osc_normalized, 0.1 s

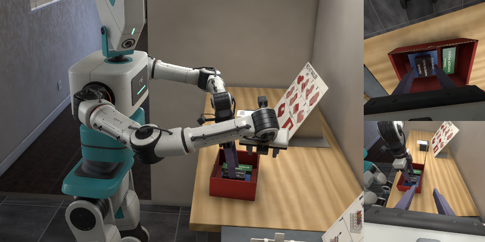R 585 -220 233, 1 74 -67, 100 -2 -1, 60. L 493 -41 67, 21 0 -98, 2 100 0, 65. Base. Camera 572 -1452 830, -17 91 -38, 98 19 1

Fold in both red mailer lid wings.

[0.000, 0.000, 0.000, 0.000, 0.000, 0.000, 0.06, -0.014, 0.067, 0.125, -0.064, 0.014, 0.081, -0.02, 0.000, 0.000, 0.000]
